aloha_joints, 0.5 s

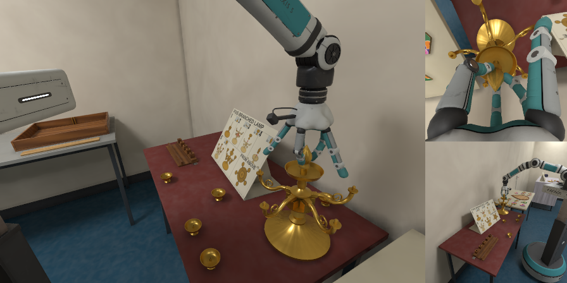R joints -31 69 58 0 54 -24, 660 354 277, 0 0 -100, 58 82 0, 24, tips 0 -20 146, 96 -31 143, 12 16 146, -11 17 147, -96 -31 142. Torso joints 898. Base. Camera 501 -153 544, -15 91 -40, 99 14 -7
[-0.533, 1.196, 1.006, -0.002, 0.935, -0.420, 0.15, 0.000, -0.020, 0.146, 0.096, -0.031, 0.143, 0.012, 0.016, 0.146, -0.011, 0.017, 0.147, -0.096, -0.031, 0.142, 0.898, 0.000, 0.000, 0.000]

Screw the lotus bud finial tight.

[-0.530, 1.190, 1.013, 0.002, 0.934, 0.636, 0.06, 0.000, 0.006, 0.129, 0.100, -0.032, 0.140, -0.003, -0.003, 0.132, 0.002, -0.005, 0.132, -0.101, -0.033, 0.139, 0.898, 0.000, 0.000, 0.000]
